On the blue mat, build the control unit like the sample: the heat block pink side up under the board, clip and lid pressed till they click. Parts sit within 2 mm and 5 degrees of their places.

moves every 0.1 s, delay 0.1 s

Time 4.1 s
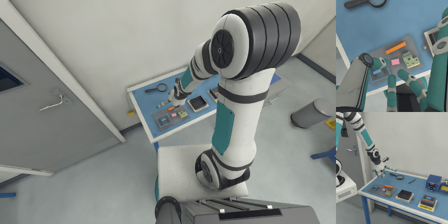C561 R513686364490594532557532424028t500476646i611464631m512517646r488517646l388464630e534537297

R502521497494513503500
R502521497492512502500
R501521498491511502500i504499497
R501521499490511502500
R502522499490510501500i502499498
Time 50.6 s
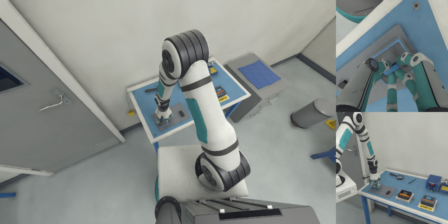C561 R494717351500600500454500589011t500486647i525492647m508511647r493511647l475492647e513560318

Rt500520488i476507486m487481484r514480483l524507486
Ri477506487m488482485l522506487
R501495500t500518489l522505488
R502488500m489483487r512481485
R509481504i478505488
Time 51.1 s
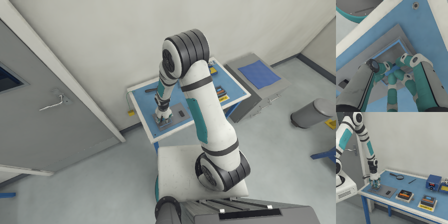C561 R495715351500600500454500589008t500488646i523493646m507510645r494510646l477494646e514558317

R521478510
R532481516
R541485522
R545489524
R546491525
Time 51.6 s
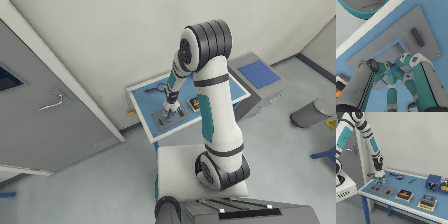C561 R512706361500600500455500589008t500488646i523493646m507510645r494510646l477494646e527553317

R546493525i477504487m490483487r511480485l522504488
R546495525500499499500
R547497525
R547498525
R547499525
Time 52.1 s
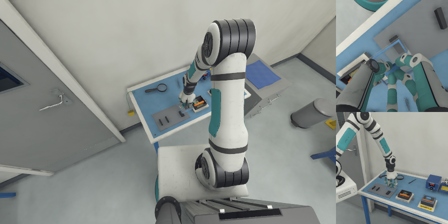C561 R537704375500600499454500589008t500488646i523493646m507510645r494510646l477493646e542555322

R546500525
R543502523
R537504520r510481486l523503488
R527506514500499499500
R514508506
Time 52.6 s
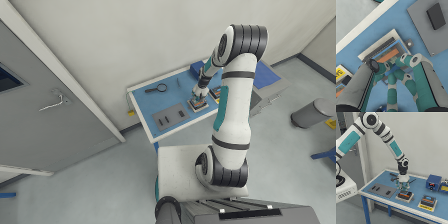C561 R558706387500600499453501588008t500488646i523493646m507510645r494509646l477493646e552561328

R504508501500500500500i477504487m491483488
hold
hold
hold
hold
R500503500500500499500
